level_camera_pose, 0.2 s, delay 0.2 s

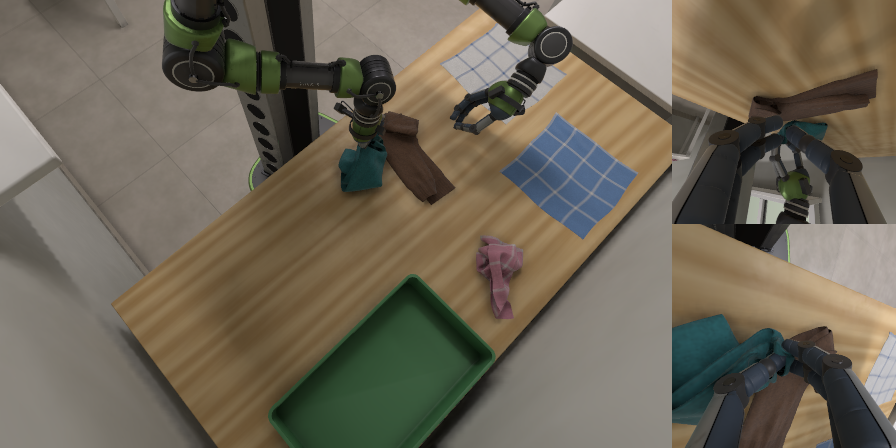R 98 914 568, 20 91 36, 44 -41 80, 0, tips 0 -4 145, 12 6 147, -12 9 145. L 307 858 568, -64 77 2, -3 -1 -100, 3, tips 0 11 146, 12 -10 147, -12 -9 147. Base. Camera 1750, 1 94 33, 100 -1 0
R524728392520591536544459580000t500500500i500500500m500500500 L577715392436577502497499400003t500500500i500500500m500500500 B500500500

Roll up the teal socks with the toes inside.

R525723391519592534544461581000t500523486i500477488m500483492 L577715392436577502497500400003
